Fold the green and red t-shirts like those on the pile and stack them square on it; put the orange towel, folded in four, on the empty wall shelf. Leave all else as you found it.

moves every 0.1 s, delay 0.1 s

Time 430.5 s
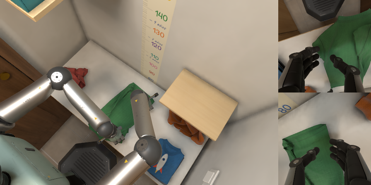C569 R518774331512598516555507417027t500477645i523522647m500522647r477522647e513665255 L474772284505600506445498583028t500524645i523478647m500478647r477478647e422669326

R505507503496483499500e494512508 L511510482495483501500
R504507502495483499500e493517509 L511510483495484500500
R503506500496487499500e493515508 L508509487496487500500
R501504500498491500500e495510505 L506506492497490500500
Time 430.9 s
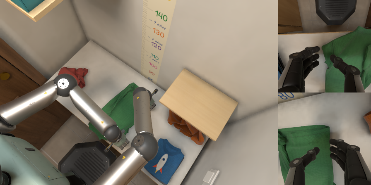C569 R520778333509599512574501433027t500477645i523522647m500522647r477522647e510668258 L479777277503600500426502567028t500524645i523478647m500478647r477478647e426676322

R499502500499495500500e496506504 L502503496499495500500
hold
hold
hold
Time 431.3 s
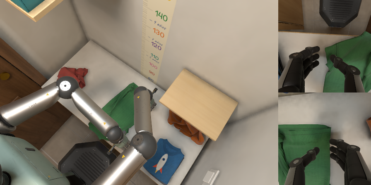C569 R520779333508599511579500438027t500477645i523522647m500522647r477522647e509670259 L480779275503600498422503562028t500524645i523478647m500478647r477478647e427679320

hold
L499499500
L499499501
hold
L499499501
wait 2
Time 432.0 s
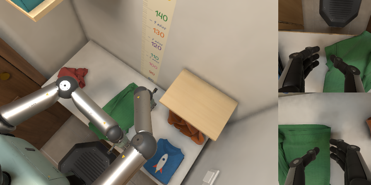C569 R520779333508599511578500438027t500477645i523522647m500522647r477522647e509670259 L480779276503600498422503562028t500524645i523478647m500478647r477478647e427679320

hold
R500501500499500500500t500499500i500501500m500501500r500501500 L498501501t500501500i500499500r500499500
R502504501498500500500e494512508 L497503503m500499500
R503508502497500501500t500498500i500502500m500502500r500502500 L496505506t500503500i500497500m500498500r500498500
R503510503497500501500t500499500i500501500m500501500r500501500 L495507507t500501500i500499500m500499500r500499500
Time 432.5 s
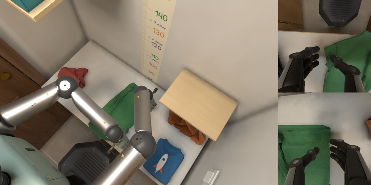C569 R521780333508599510578500438028t500476645i523522647m500522647r477522647e508672260 L480779276503600498422503562029t500524645i523477647m500477647r477477647e427679321

R503511502496500501500t500497500i500502500m500502500r500502500 L496508505t500504500i500497500m500497500r500497500
R502509501496500501500 L497508503
R500509500e487520510 L497509502
R499508499499500500500 L498510500
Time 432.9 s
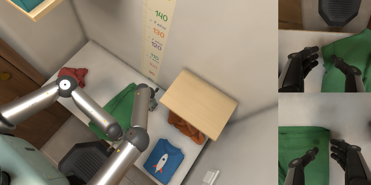C569 R523785334506600504578498438032t500474645i523524647m500524647r477524647e502678265 L479783279503600498422503562035t500527645i523475647m500475647r477475647e425681322

R499509498498500500500 L499511499
R499508499498500500500 L499511500
R499506499 L498509500
R499504499499500500500 L498507500
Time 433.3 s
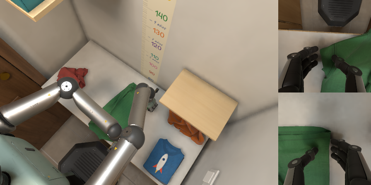C569 R523789334505600501578497438033t500473645i523525647m500524647r477524647e498684268 L478788279503600498422503562037t500528645i523474647m500474647r477474647e425684322

hold
hold
Rt500499500 Lt500501500
hold
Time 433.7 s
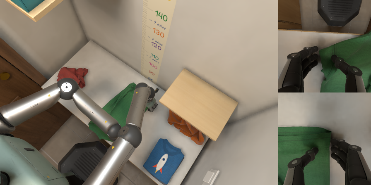C569 R523789335505600501578497438033t500474645i523525647m500524647r477524647e496686269 L478789279502600499422503562036t500527645i523474647m500474647r477474647e426685321

Rt500501500m500499500r500499500 Lt500499501i500502500m500502500r500502500
R498502498i500499500 Lt500498500m500502499
Rt500504499i500498499m500497499r500497499 L498502500t500495499i500503499m500504499r500503499
R497502498t500508498i500495499m500495499r500495499 L497502500499500499500t500498501i500503500m500503500r500503500
R497502499t500509498i500495499m500494499r500494499 L497502500t500497501i500504500m500504500r500504500
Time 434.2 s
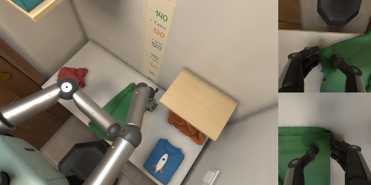C569 R523790335505600501579497438029t500476644i523523646m500523646r477523647e496686269 L478790279502600499422502562031t500525644i523476646m500477646r477476646e426685321

Ri500496499 L498502500t500497501i500504500r500504500
R498500498t500506499i500496499m500496499r500496499 L498502501t500499500i500501500m500501500r500501500
R498500498t500505499i500496499m500497499r500496499 L497502501t500496499i500502499m500503499r500502499
R497500499t500504499i500496500m500497499 Lt500492498i500504499m500505499r500504499
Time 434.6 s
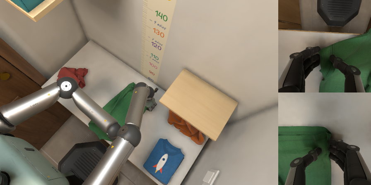C569 R522790335505600501579496438016t500484642i523518645m500517646r477518646e495686270 L477790280502600498422503562025t500522644i523479646m500479646r477479646e425685322

Rm500497500r500497500 L497502501t500492498r500505499
R497499499t500503500i500498500 Li500504499m500504499
R497499500i500498500m500498500r500497500 L498501500t500495499i500503499m500503499r500503499
Rt500503500i500498500m500498500 L497500500i500503500m500503500r500503500
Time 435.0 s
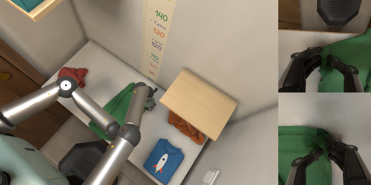C569 R521790336505600501579496438010t500487642i523515645m500515645r477515645e495686270 L476790281503600498422503562013t500515642i523484645m500484645r477484645e424685323

R497499500i500497500m500497500r500497500 L497500501t500497500
Rt500503500 L498500501i500502500m500503500r500502500
R497499499i500498500m500497500r500497500 L497500501t500498500i500503500r500503500
R497499499t500503500i500498500 Lt500498500m500503500
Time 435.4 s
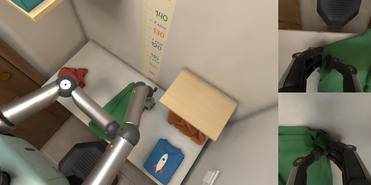C569 R521790336505600501578496438005t500490642i523513645m500512645r477512645e494686270 L476790281503600498422503562008t500512642i523486645m500486645r477486645e423685324

Ri500497500m500497500r500497500 Lt500498500i500503500
Rt500503499m500497499 L498500500t500498500m500503499r500503499
Rm500496499r500497499 Lt500498500i500502499m500503499
Rt500503499i500498499 Lt500498500
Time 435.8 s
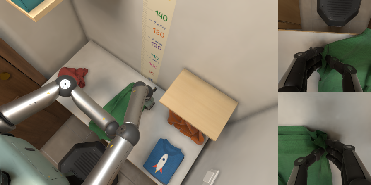C569 R520790336505600501579496438002t500491642i523510645m500511646r477509645e494686270 L475790281503600498422504562004t500510641i523489645m500488645r477489645e423685325

Lt500498500i500502500r500502500
Ri500498500 Lm500503500
Lt500498500
R498499497t500503499 Lt500497500i500501500r500502500
Rm500496499 Li500502500m500504499
Lr500502500
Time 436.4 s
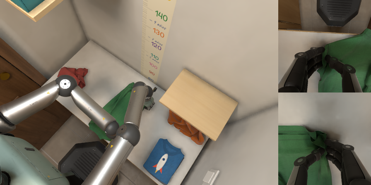C569 R520790336505600501579496438001t500491642i523508645m500511646r477508645e494686270 L475790281503600498422504562002t500509642i523491645m500489646r477490645e423685325

Rt500504499 Lt500496499r500503500
Rr500499500 Li500502500m500505499
Rr500498500
Ri500499500m500495499 Lt500496499r500502499
Li500502499m500506498r500502499
Lt500495498
Rt500503499m500496499
Rt500502500r500500501
Rt500501500i500501500m500497499
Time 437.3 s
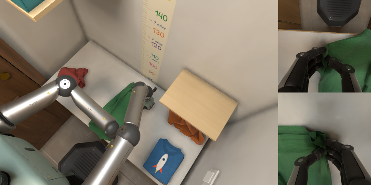C569 R520790336505600501578496438001t500491643i523508645m500511647r477507646e494686270 L475790281503600498422503562002t500509643i523494645m500489646r477493645e423685325

Rt500500501r500501500
Rr500501500
Rt500498501i500501501m500498500
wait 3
Rr500501501 L499497500
R498499499501500500500t500498501 L498493500499500499500
R498497499 L497489501
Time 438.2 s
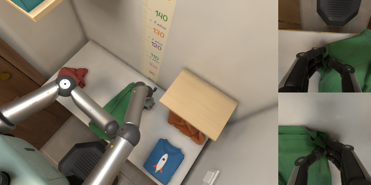C569 R520790336505600501578496438002t500491644i523510646m500510647r477508646e494686270 L475789281503600498422503562002t500509643i523494645m500489647r477493645e423685325

R498496499501500500500 L496487502499500498500e496490507
R497495500502500499500 L495486502499500498500
R497495499 L495486504498500498500
R497496499501500500500 L494488504498500498500
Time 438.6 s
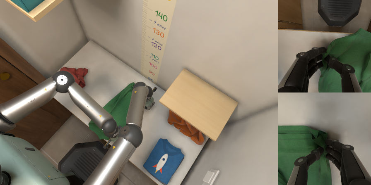C569 R520789337506600503579497438003t500489644i523510646m500510647r477509647e497684269 L474784282505600496422506562002t500508643i523494645m500489647r477493645e420681329

R498496499 L493489505498500498500
R498496500 L492490505498500497500
R498496500 L491491505497500497500
R497497500 L489491507497500496500
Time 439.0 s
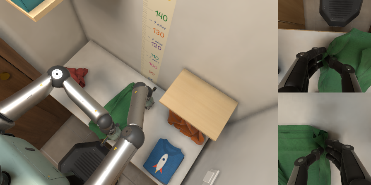C569 R519787337506600504579498438003t500489645i523510646m500510647r477509647e498683268 L471780284509599493422511562002t500508643i523494645m500489647r477493645e415679334

R497497500 L488492508497500496500
R497497500 L488494508497500496500
L488495508496500496500
R497498499 L488497508496500496500
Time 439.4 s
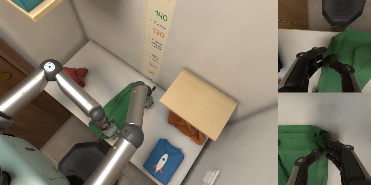C569 R518786337506600504578498438003t500489645i523510646m500510647r477509647e498682268 L467777288515598489423519561002t500508643i523494645m500489647r477493645e406678342

R497499499 L488500507497499496500
R497499500 L488502507497500495500
L488504507496500495500
R498499500 L488505508496500495500
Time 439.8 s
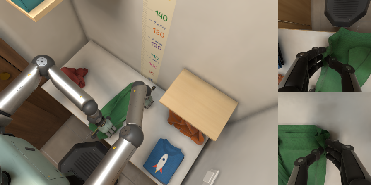C569 R518786338506600504578498438003t500489645i523510646m500510647r477509647e497682269 L462777291521596484425527560002t500508643i523494645m500489647r477493645e395680348

R497500500 L489506507496500495500e472507511
R497500500 L490507507496500495500e473508509
R497500500 L491507506496500494500e473510507
L491509504495500494500
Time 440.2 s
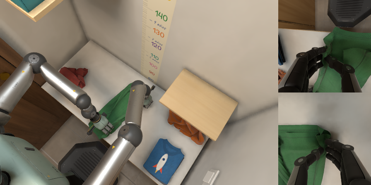C569 R517787339506600503578498438003t500489645i523510646m500510647r477509647e496683269 L458779295529593478427536558001t500508643i523494645m500489647r477493645e383684353

R498500499 L493510504495500495500
R498501499 L495508503497500496500
R498501499 L496506502498500497500
L497504500499500498500
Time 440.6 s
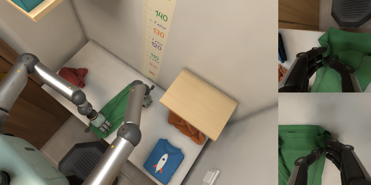C569 R516787339506600503579498438003t500489645i523510646m500510647r477509647e495683270 L455784297536589472430545555001t500508643i523494645m500489647r477493645e372689355

hold
L500499499
hold
hold
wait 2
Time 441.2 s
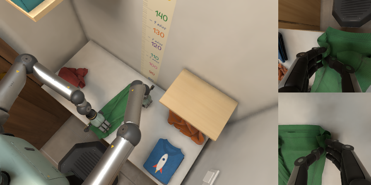C569 R516787339506600503579498438003t500489645i523510646m500510647r477509647e495683270 L454785297537588471431547555001t500508643i523494645m500489647r477493645e370690355

L500500498
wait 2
L500499499
hold
L501500498
R500499498 L502501497501500501500
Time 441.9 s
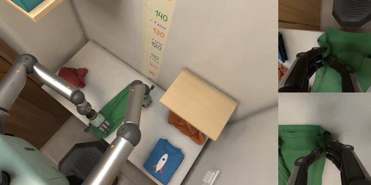C569 R516787339506600503579498438003t500489645i523510646m500510647r477509647e495683270 L454785297537588471431547555001t500508643i523494645m500489647r477493645e370690355

R501500497 L503502496502500502500
R501501496 L504502495502500503500
R502501496 L505502495503500504500
R502500496 L506502494503500504500
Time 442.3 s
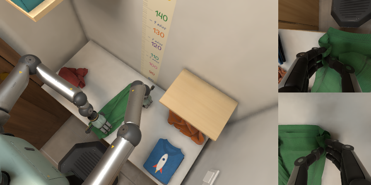C569 R516788339506600503579498438003t500489645i523510646m500510647r477509647e496684270 L456786296534590473429543556001t500508643i523494645m500489647r477493645e374690354

R502500496 L507501494503500503500
R502500496 L506501494503500503500
L505500494503500503500
R501500497 L504500495502500503500
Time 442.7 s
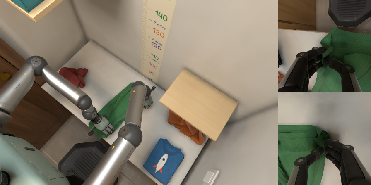C569 R518788338506600503579498438003t500489645i523510646m500509647r477509647e496684269 L458787294529593477427537558001t500508643i523494645m500489647r477493645e382690352

L502500497501500502500t500497499i500500501
Rt500499500i500501500m500501500r500501500 Lt500498500i500499501m500505499
Rt500497500i500503500m500503500r500503500 Lt500499500r500500501
Li500499500m500504499
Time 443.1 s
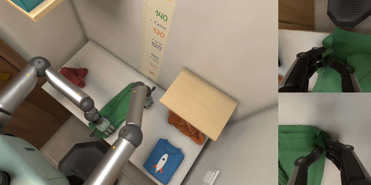C569 R518788338506600504579498438004t500488645i523510646m500510647r477510647e497684269 L459787293527594479427535558002t500509643i523494645m500489647r477493645e387689351

Lt500499500
L500499499t500500501i500499501
Rt500497500i500502500m500502500r500503500 Lt500501501i500499501m500503499r500499500
Rt500498500 L499499500t500502501i500497501m500501499r500497500
R499498498 Lt500504500i500495500m500498499r500495500
L499499499t500504500i500495500
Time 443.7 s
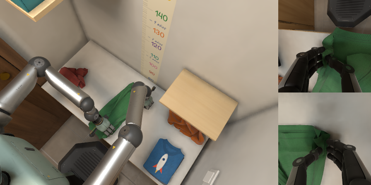C569 R518788338506600504579498438011t500485645i523513646m500513647r477514647e497684269 L459787293527594479427535558003t500510644i523492646m500490647r477492646e386689351

Lt500504500m500498500
hold
Rt500498500i500502500m500502500r500502500 Lt500504500i500497500m500497500r500497500
L499499500
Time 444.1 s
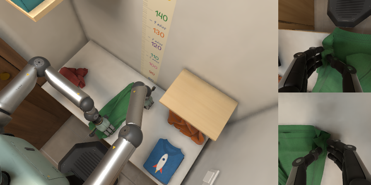C569 R518788338506600503579498438012t500484645i523514646m500514647r477515647e497684269 L459787293527594478427535558009t500514644i523487646m500488646r477488646e386689351

Rt500496500i500503500m500504500r500503500 L499498500t500504500i500496500m500496500r500496500
Ri500503500 Lm500496500r500496500
hold
hold
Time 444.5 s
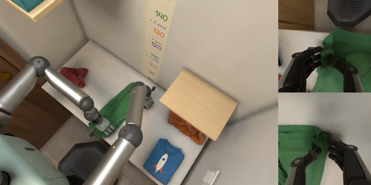C569 R518788338506600503579498438019t500481645i523517646m500518647r477517647e497684269 L459786293527594478427535558017t500518644i523484646m500483646r477484646e386689351

Rt500498500i500502500m500502500r500502500 L499499500t500503500i500497500m500497500r500497500
R499498498i500502500
R499494498501500499500t500498500i500502500m500502500r500503500 L498495500t500504500i500497500m500497500r500497500
R499488498503500499500t500498500i500502500 L496489501
R500482498504501499500t500497500i500503500m500503500r500503500 L494484503501500500500t500503500i500497500m500498500r500498500
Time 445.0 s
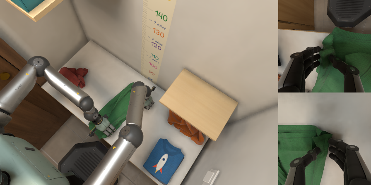C569 R518787338506600504579498438022t500479645i523520647m500520647r477519647e498683268 L459786293527594478427535558023t500521644i523481646m500480646r477480646e386688351

R499478497505502498500i500502500r500502500 L492480506501501500500e492483505
R498476496506505498500i500502500 L489480507502505501500m500498500r500498500
R496479494505510500500 L486483508504510501500
R494483490503513501500t500499500r500501500 L485485507506513501500t500501500i500499500
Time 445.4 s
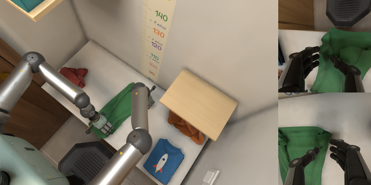C569 R518779337509599511576500435028t500477645i523522647m500522647r477522647e507674262 L455778296526594479428533561027t500523644i523478646m500478646r477478646e382682353

R492484486503514501500 L483486508506514502500
R489486482503514501500t500499500i500501500m500501500 L482488508506514502500t500501500i500499500m500499500r500499500
R486487477503515501500 L480489508506515502500
R483489474503514501500t500499500r500501500 L478491507506514501500t500501500i500499500
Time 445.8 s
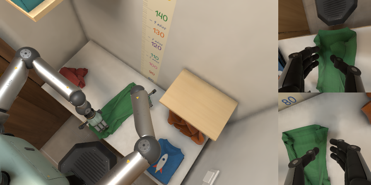C569 R514772332511598514561505421029t500476645i523523647m500523647r477523647e514670254 L448772300520596483442526577029t500524644i523477646m500477646r477477646e380674354

R481492470503514501500 L476493508506514501500
R482495471502512501500 L477495507506512501500e492487501
R486497477501510501500 L481497506505509501500
R491498485501506501500 L488499504503506501500
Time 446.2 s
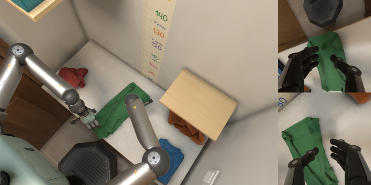C569 R507769320513598516543509410030t500475645i523523647m500523647r477524647e521669245 L438769304516598488459518590031t500525645i523476646m500477646r477477646e375669355

R496499493
R499500498
hold
hold
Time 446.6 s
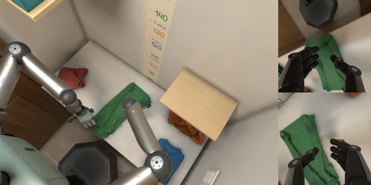C569 R505768316513598517538511408030t500475645i523523647m500523647r477524647e522669242 L435769305514598489464515592031t500525645i523476646m500477646r477477646e374667356

hold
R499499499500501500500
R499499500
R500499500500500500500
hold
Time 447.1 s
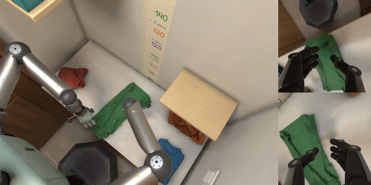C569 R505769316513598516537510408030t500475645i523523647m500523647r477524647e522669243 L435769305514598489464515592031t500525645i523476646m500477646r477477646e374667356

hold
hold
R493499494500503501500t500499500i500501500m500501500 L497499499501504500500t500501500m500499500r500499500
R486499489500507503500r500501500 L495499500502508500500i500499500
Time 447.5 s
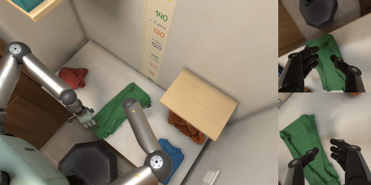C569 R504768316513598516537510408030t500475645i523523647m500523647r477524647e522669243 L435769305514598489465515592031t500525645i523476646m500476646r477477646e374667356

R479499483500511504500 L493500501502511500500
R475499479500515505500t500499500i500501500m500501500 L491501502503514500500t500501500i500499500m500499500r500499500
R472499478501516506500 L491501502504516500500
R473499479501515506500t500499500i500501500r500501500 L492501501504516499500t500501500i500499500m500499500r500499500
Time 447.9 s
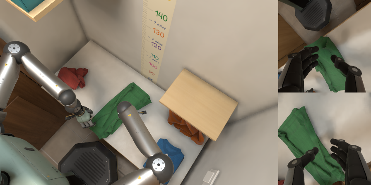C569 R495768309509598515519513403032t500474645i523525647m500524647r477524647e523671241 L432769306512599491483511598033t500526645i523475647m500475647r477476646e373667356

R473500479500516506500 L493502500503516500500
R473500480500516506500t500499500i500501500m500501500 L493502499503516500500t500501500i500499500m500499500r500499500
R473499481500516507500 L494502499504516500500
R473499482500516507500 L495503498504516500500e506496499
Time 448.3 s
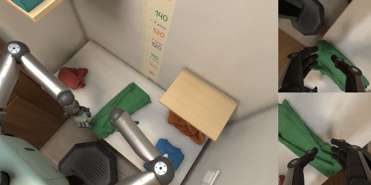C569 R483769300504599514494515401034t500473645i523525647m500525647r477525647e525674238 L429770306510599493507506600034t500527645i523475647m500475647r477475647e373666356

R474500483499516505500e498495504 L497503497503516499500e504497499
R474501483499516504500e496492508 L497503496503516499500
R474502484498516504500e495500510 L497504497502516500500
R474506484498516504500e495506510 L498505497502516500500
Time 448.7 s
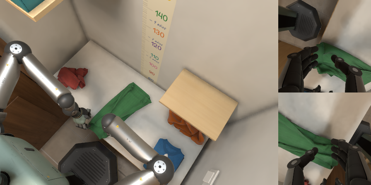C569 R471769293500599513468513406035t500473645i523526647m500525647r477525647e524673239 L427771305509599495532501595035t500527645i523474647m500474647r477474647e375665355

R474509485498516503500e493507513 L497506496502516499500
R474509486498517503500e491500517 L498506496502517499500
R475511487497516503500e491502516 L498507496502516499500
R476512489498515503500e492510513 L499507496502515499500
